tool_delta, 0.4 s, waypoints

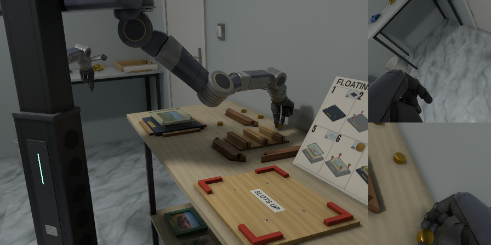R 364 438 1400, 0 100 0, 53 0 85, 18, tips 15 31 124, 24 63 125, 7 64 126, -10 40 59, -21 39 53. L -521 350 1928, 0 100 0, 17 0 -99, 25, tips 15 -19 125, 15 -75 126, 6 -43 74, -10 -40 66, -22 -39 60. Base. Camera 463, -1 28 96, 100 5 0

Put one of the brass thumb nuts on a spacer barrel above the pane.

R556477440500500478486t502520493i498492498m499489496r500501498l500501498 L500500500500500500499t501501500i500500500m500500500r500500500l500500500
